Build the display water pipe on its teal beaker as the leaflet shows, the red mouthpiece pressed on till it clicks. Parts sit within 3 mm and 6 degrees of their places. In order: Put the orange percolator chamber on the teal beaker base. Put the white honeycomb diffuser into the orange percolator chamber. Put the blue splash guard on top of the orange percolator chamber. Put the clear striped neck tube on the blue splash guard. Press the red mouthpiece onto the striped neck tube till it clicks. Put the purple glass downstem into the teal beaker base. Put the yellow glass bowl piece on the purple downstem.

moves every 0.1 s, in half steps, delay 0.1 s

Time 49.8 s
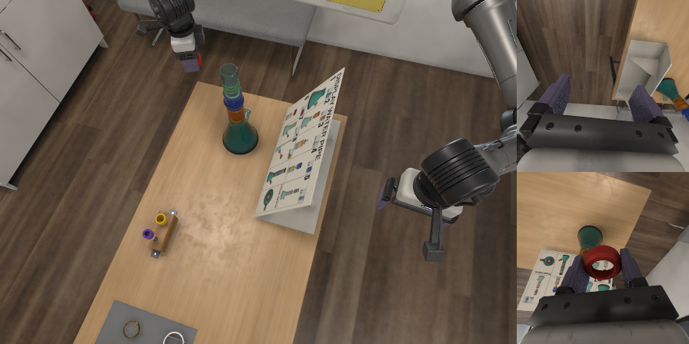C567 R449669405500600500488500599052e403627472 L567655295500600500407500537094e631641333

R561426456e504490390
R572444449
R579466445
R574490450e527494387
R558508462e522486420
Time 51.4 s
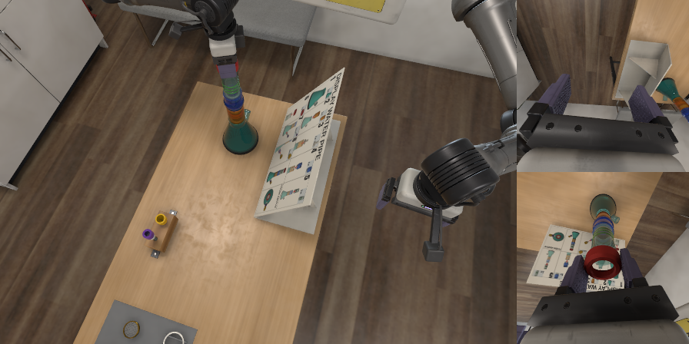C567 R475656387500600500488500599052e408626431 L567655295500600500407500537094e631641333

R500510500
R500508500
R500508500
R500510500
R500510500
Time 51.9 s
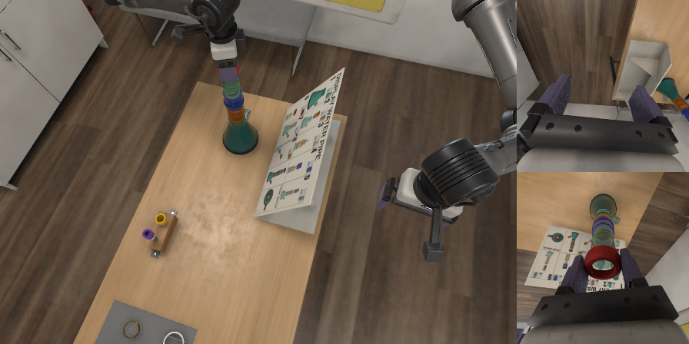C567 R475659387500600500488500599052e408627431 L567655295500600500407500537094e631641333

R500508500
R500508500
R500508500
R500508500
R500512500502500501500
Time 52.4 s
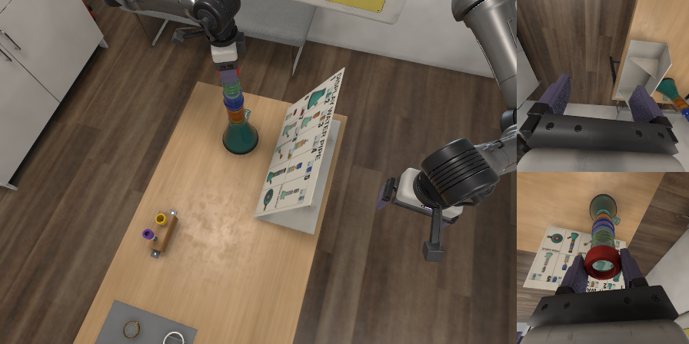C567 R475661387500600500488500599052e408628432 L567655295500600500407500537094e631641333

R500516500
R500518500
R502500501500500500500
R502500501
hold
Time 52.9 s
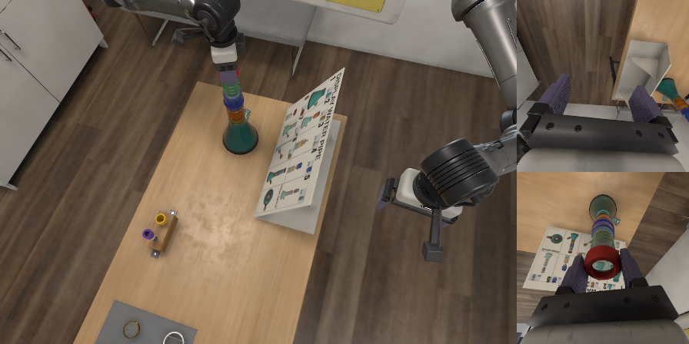C567 R475661387500600501488499599053e408628432 L567655295500600500407500537094e631641333

hold
hold
hold
R500500500500500500522
hold
hold
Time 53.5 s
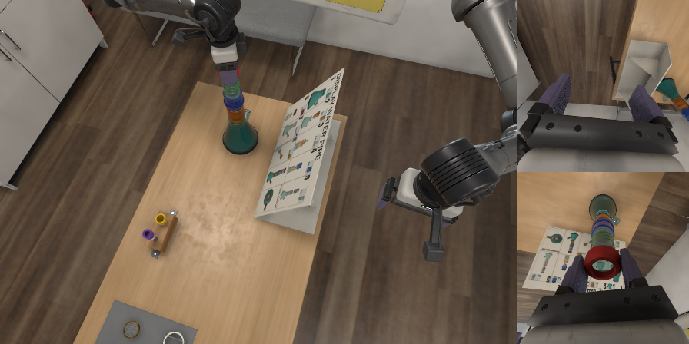C567 R475661387500600501488499599052e408628432 L567655295500600500407500537094e631641333

hold
hold
hold
R500498500
R500482500
R498462499
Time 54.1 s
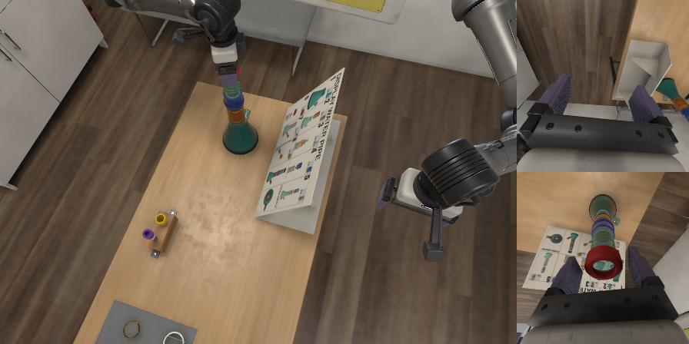C567 R475661387500600501488499599074e408628432 L567655295500600500407500537094e631641333

R483458490497496505500
R463464477494492510500
R438478459492490514500
R423492441490486517500e491470520
R419510427488484521500e497474510
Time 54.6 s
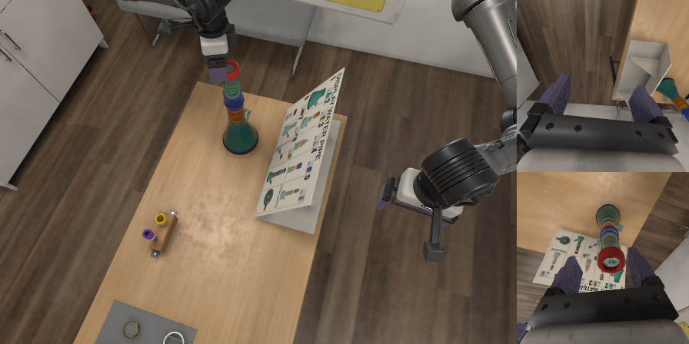C567 R468652382494600497483502599074e407623433 L567655295500600500407500537094e631641333

R426526420486484522500
R434544417486484522500
R442554415486482524500
R448560416486482524500
R453564416485482523500
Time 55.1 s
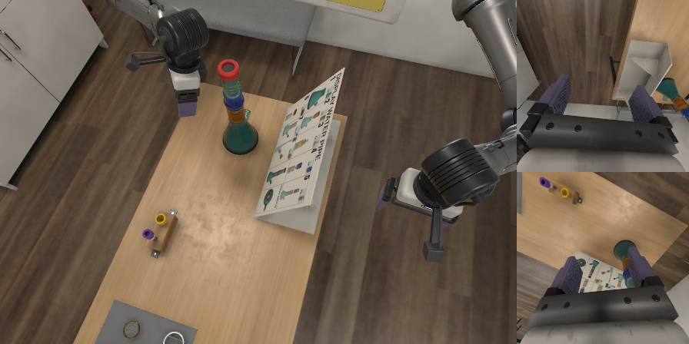C567 R448660361476596484467508594074e408623432 L567655295500600500407500537094e631641333

R457568417485482523500
R460568416486482524500
R463568415485482523500
R462568417485480523500
R462570417485480523500
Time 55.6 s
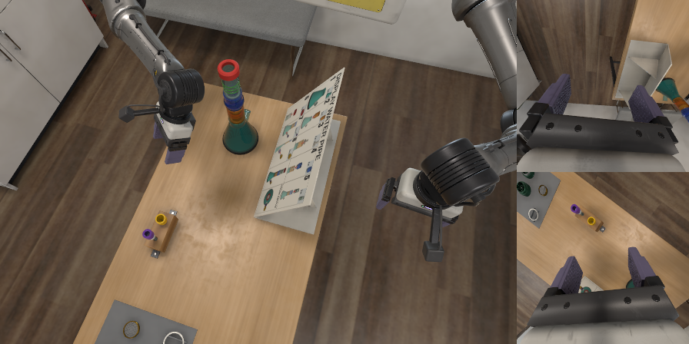C567 R436677338460586467451510586074e412632423 L567655295500600500407500537094e631641333

R463568415484480525500e528534463
R463566415484480525500e530534462
R463564415485480523500e535534458
R460564416485480523500e541536456
R458560415484480525500e547536453
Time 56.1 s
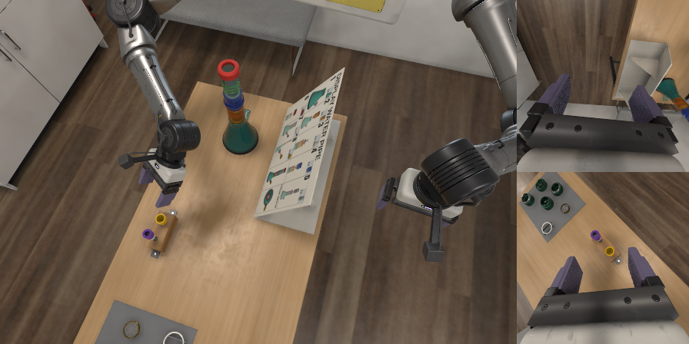C567 R425695316450570449434508575074e420641413 L567655295500600500407500537094e631641333

R457554421486482524500
R460548427487482523500
R470540447488486516500
R482534467492490509500
R492520486497494505500
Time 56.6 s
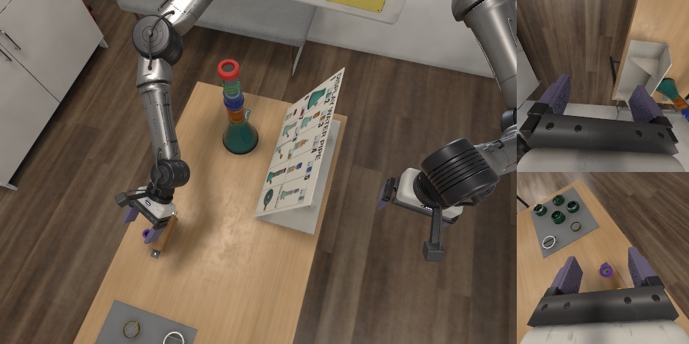C567 R413709296446552434423501563074e433651401 L567655295500600500407500537094e631641333

hold
hold
R501502498
hold
R503506499498500499472
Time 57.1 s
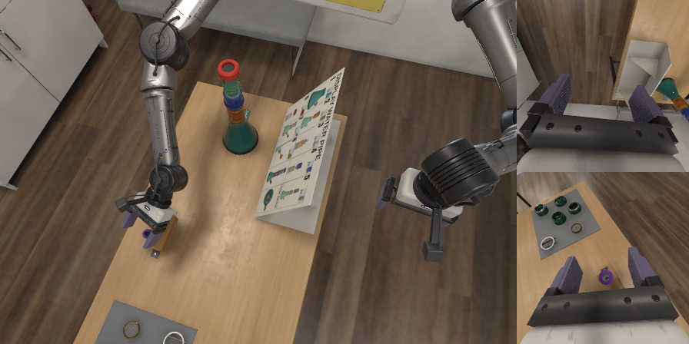C567 R412711294447550432421500561074e436653400 L567655295500600500407500537094e631641333

R501516498
R501524498
R501526498
R501526498
R500524500
